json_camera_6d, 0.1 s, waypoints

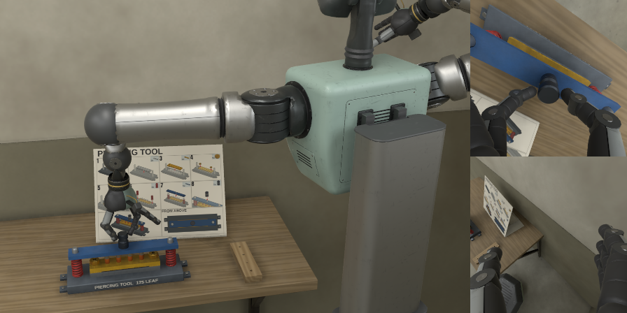R 420 -350 1961, -63 36 68, 51 -47 72, 126, tips 0 -75 145, 23 74 147, 0 74 147, -23 74 147. L -320 217 1855, -1 91 41, -79 24 -56, 33, tips 0 26 145, 23 -103 129, 0 -24 147, -23 -102 129. Base. Camera 1106, 1 -91 -41
{"right": {"position": [0.420, -0.350, 1.961], "rotation": [-0.582, -0.806, -0.110, 0.509, -0.466, 0.723], "gripper": 0.126, "thumb": [0.000, -0.075, 0.145], "index": [0.023, 0.074, 0.147], "middle": [0.000, 0.074, 0.147], "ring": [-0.023, 0.074, 0.147]}, "left": {"position": [-0.320, 0.217, 1.855], "rotation": [0.612, 0.325, -0.721, -0.791, 0.243, -0.562], "gripper": 0.033, "thumb": [0.000, 0.026, 0.145], "index": [0.023, -0.103, 0.129], "middle": [0.000, -0.024, 0.147], "ring": [-0.023, -0.102, 0.129]}, "base": [0.000, 0.000, 0.000]}

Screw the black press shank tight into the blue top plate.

{"right": {"position": [0.419, -0.350, 1.964], "rotation": [-0.581, -0.806, -0.109, 0.509, -0.465, 0.724], "gripper": 0.126, "thumb": [0.000, -0.075, 0.145], "index": [0.023, 0.074, 0.147], "middle": [0.000, 0.074, 0.147], "ring": [-0.023, 0.074, 0.147]}, "left": {"position": [-0.320, 0.217, 1.857], "rotation": [0.722, 0.284, -0.631, -0.692, 0.288, -0.662], "gripper": 0.032, "thumb": [0.000, 0.026, 0.145], "index": [0.023, -0.103, 0.129], "middle": [0.000, -0.025, 0.147], "ring": [-0.023, -0.102, 0.129]}, "base": [0.000, 0.000, 0.000]}
